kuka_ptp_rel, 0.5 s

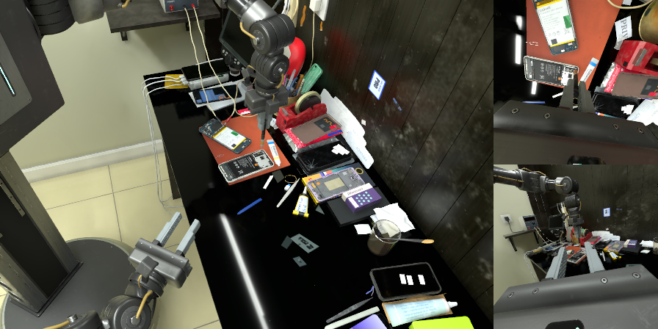R joints 46 24 -78 89 -6 29 -135, 486 82 195, 1 99 11, 100 -2 6, 34. L joints 90 61 -108 89 -72 1 78, 486 506 120, 0 0 -100, 63 78 0, 9. Torso joints 761. Camera 763 -273 879, -25 61 -75, 91 42 4

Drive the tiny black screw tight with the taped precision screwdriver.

L: PTP_REL {A1 3.90, A2 -0.94, A3 -6.70, A4 0.05, A5 3.30, A6 2.05, A7 -58.95}
L: GRIP(0.0)
